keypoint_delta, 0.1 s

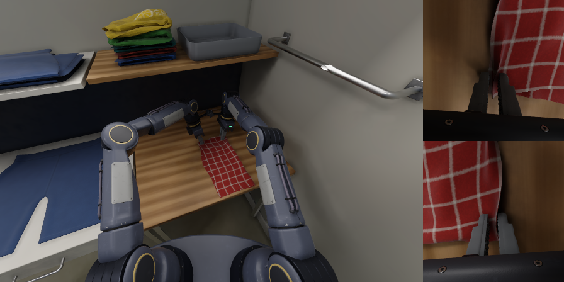R 59 607 594, -14 98 -15, -33 10 94, 11. L -56 607 561, 22 97 -4, 34 -12 -93, 11. Base. Head 0 47. Camera 1382, 0 73 68, 100 0 0

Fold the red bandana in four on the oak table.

R502503499498499498501500489 L502502500499499497503500488 B500500500
